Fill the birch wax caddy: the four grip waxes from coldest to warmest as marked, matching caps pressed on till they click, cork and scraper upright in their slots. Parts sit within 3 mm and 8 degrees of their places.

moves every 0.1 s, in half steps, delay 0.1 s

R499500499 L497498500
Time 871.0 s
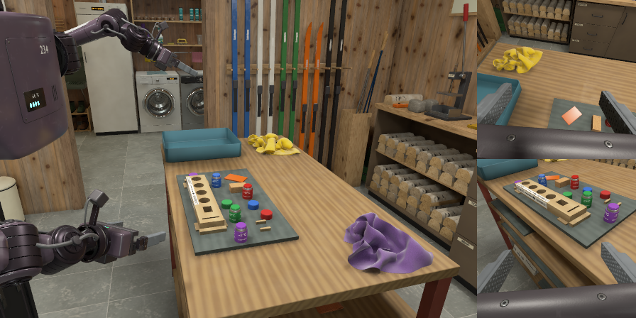C521 R446602414537538584592497461110e386534301 L460528553579551535539504408110e335511545

B500505501
B501517504
B501529507
B501535509
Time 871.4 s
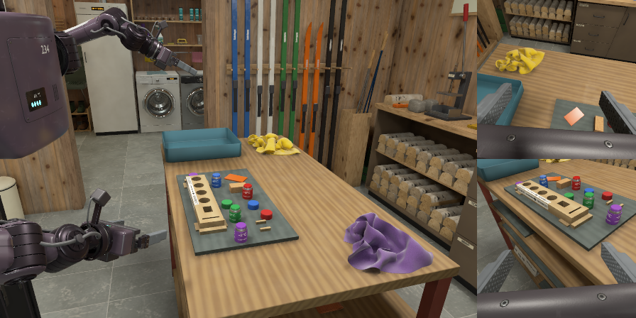C521 R446602417537538585592497462110e386534304 L459527556578551536539504408110e335511549

R497496514 B501531508
B501519505
hold
hold
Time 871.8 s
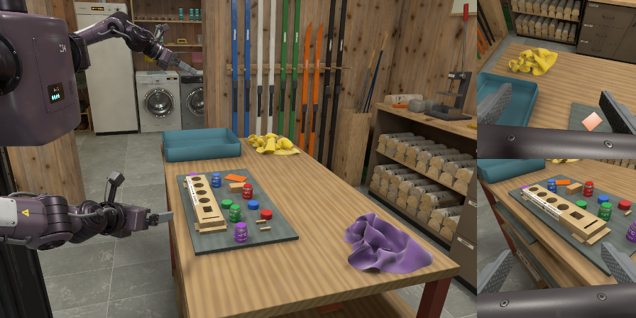C521 R446602435535539585593496463110e389534318 L456529575578551537541503409110e332511561

hold
hold
R498498513
hold
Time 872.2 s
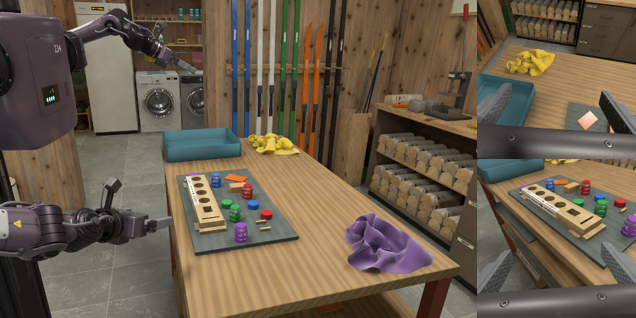C521 R446602430535538586593497463110e389534317 L457528569578551537541504409110e332511560

hold
hold
L498496491
hold
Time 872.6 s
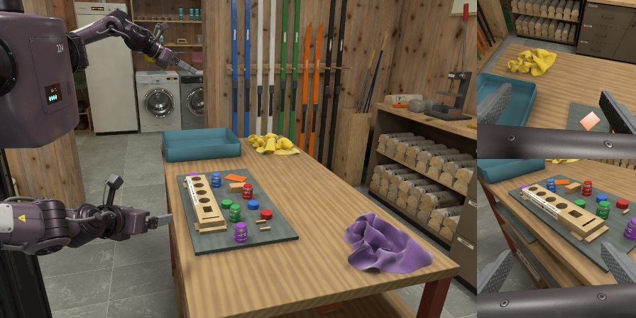C521 R446602432535539585593497463110e389534317 L457528572578551537541503409110e332511560

R501500501
R509502510499502501500
R527504521499504501490
R547506533497504503500
